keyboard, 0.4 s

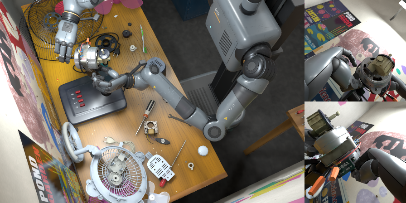R -285 993 571, -26 80 -55, -1 -57 -82, 0, tips 16 43 122, 24 50 123, 6 50 124, -14 42 57. L -186 1016 530, -88 -32 34, 23 35 91, 10, tips 17 -27 108, 25 -62 109, 6 -44 74, -13 -40 66. Base. Camera 1384, 3 93 38, 100 -4 0

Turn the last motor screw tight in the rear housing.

R> a1 f5 s2 thumb -2 -5 4 index 0 3 2 ring 0 1 -1 L> x3 thumb 0 -1 0
